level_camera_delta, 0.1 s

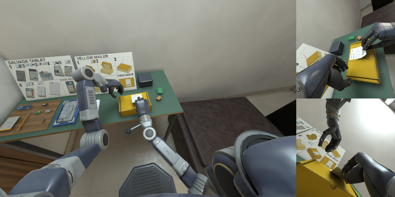R -70 512 405, -22 53 82, -14 -85 51, 0, tips 15 42 123, 20 52 126, 5 52 125, -12 45 120, -28 49 109. L -199 477 439, 0 100 0, -70 0 -71, 29, tips 15 -25 124, 21 -69 125, 4 -69 125, -13 -70 122, -28 -72 109. Base. Camera 616, 0 76 65, 100 0 0

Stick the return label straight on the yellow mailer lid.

R501511497500500500500t502518493i500488495m500494497r500499499l500500500 L500500500500500500501t500500500i500500500m500500500r500500500l500500500 B500500500
